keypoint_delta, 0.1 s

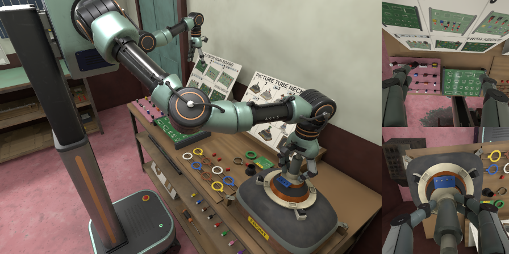R 298 515 490, 0 100 1, -51 -1 86, 34, tips 0 -25 145, 12 24 147, -12 27 146. L 17 422 1329, 0 100 0, 53 0 -85, 126, tips 0 75 145, 12 -74 147, -12 -74 147. Base. Camera 760, -2 56 83, 100 4 0

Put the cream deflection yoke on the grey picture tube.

R500500500507501489494501511t500492500i500509500m500507500 L500500500 B500500500
